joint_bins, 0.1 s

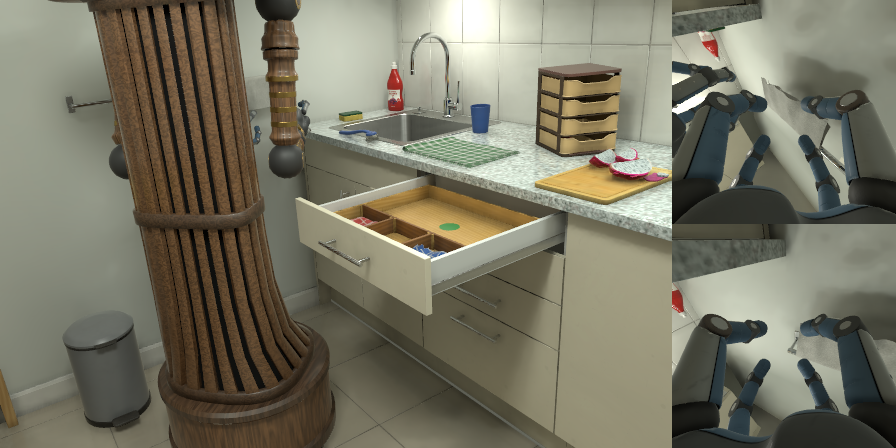R joints -3 -12 -15 103 -25 10 -19, 682 -13 1008, 92 34 18, -36 57 74, 71, tips 0 -46 179, 45 0 179, 0 45 179, -45 0 179. L joints 2 -29 -11 110 4 26 -60, 567 140 1002, 95 -8 30, 25 75 -61, 72, tips 0 46 179, 46 0 179, 0 -46 179, -46 0 179. Torso joints 455. Base. Camera -1545 -884 1413, 89 29 -35, 28 -96 -8

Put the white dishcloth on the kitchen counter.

150 129 107 121 144 137 111 92 128 128 128 128 128 128 128 128 128 128 128 128 132 130 126 123 129 136 126 94 128 128 128 128 128 128 128 128 128 128 128 128 128 128 128 128
